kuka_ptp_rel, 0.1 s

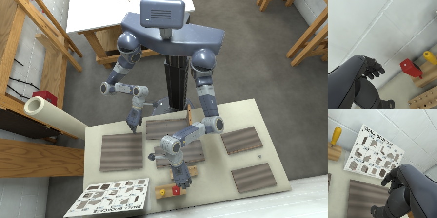R joints 31 49 -85 124 2 -100 67, 448 -62 1045, 29 0 -96, 96 -1 29, 33, tips 16 14 125, 15 79 125, 7 44 74, -10 40 66, -22 40 59. L joints 26 71 -50 77 19 -106 44, 614 268 1118, -9 16 -98, -87 -49 0, 62, tips 15 -8 124, 21 -85 126, 4 -85 125, -12 -86 121, -27 -88 109. Torso joints 652. Base. Camera 650 270 2031, -35 -21 -91, -35 93 -8

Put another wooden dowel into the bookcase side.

R: GRIP(32.4)
L: GRIP(62.4)
SET_base({forward 0.0, left -0.5, turn_left 0.11})
